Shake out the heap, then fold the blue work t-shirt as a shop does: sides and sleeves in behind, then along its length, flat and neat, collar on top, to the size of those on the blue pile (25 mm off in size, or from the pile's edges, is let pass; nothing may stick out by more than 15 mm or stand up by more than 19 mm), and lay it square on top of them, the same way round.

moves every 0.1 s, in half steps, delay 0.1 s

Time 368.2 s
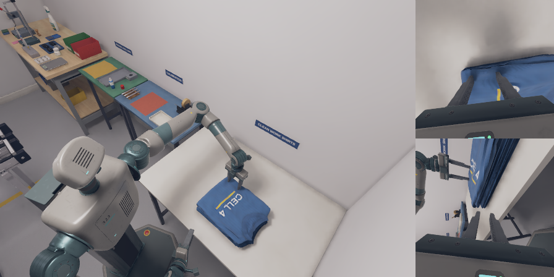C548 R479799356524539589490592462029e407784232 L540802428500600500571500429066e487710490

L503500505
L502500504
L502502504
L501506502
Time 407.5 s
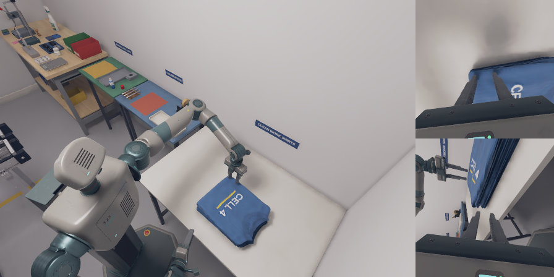C548 R479799356524539589490592462029e408785232 L540797433500600500571500429046e483708494

hold
L497496499
hold
hold
L489474505500500500507
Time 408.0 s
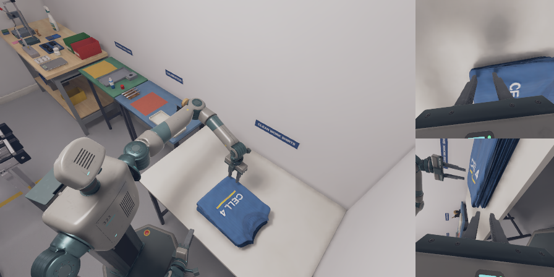C548 R479799356524539589490592462029e408785232 L539794433500600500571500429046e482707494

L478452511500500500518
L463434520
L448430530500500500510
L433436540
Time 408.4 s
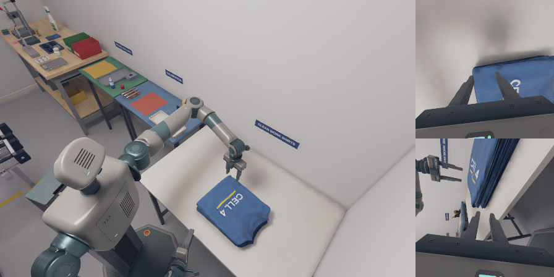C548 R479799356524539589490592462029e408785232 L537788435500600500571500429064e479706496

L420444546500500500510
L407454552
L402460555501500502507
Re504500503 L398468556e394500543
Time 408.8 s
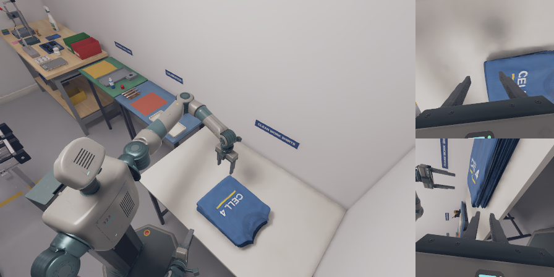C548 R479799356524539589490592462029e408785232 L524778443501600499571499429084e465704504

L400472556501500502503e391506538
L399476554
L400480551501500502504
L398482550
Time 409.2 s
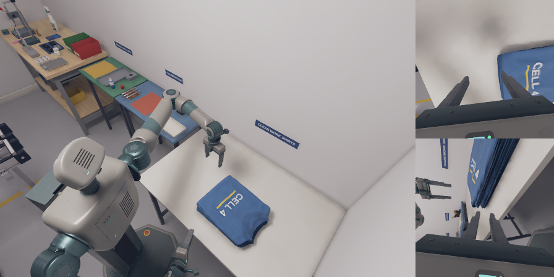C548 R479799356524539589490592462029e408785232 L507773452501600500570499429094e445704511

L400484547e381508516
L409488542
L425492534
L452494521
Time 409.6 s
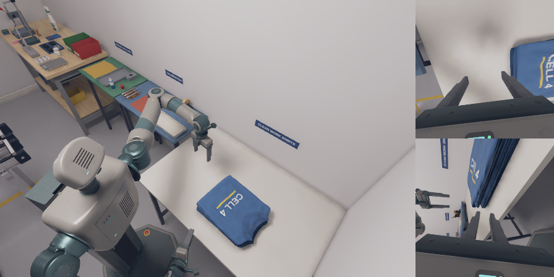C548 R479799356524539589491592462029e408785232 L490771461500600500570500429098e424705514

L478496509500500500503
hold
hold
hold
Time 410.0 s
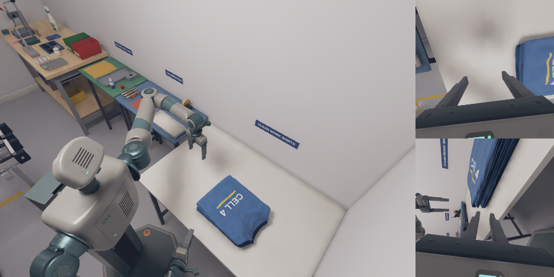C548 R479799356524539589490592462029e408784232 L485770463500600500570500429101e417705514

hold
hold
hold
R493484495500500500516
R488468490500500500537
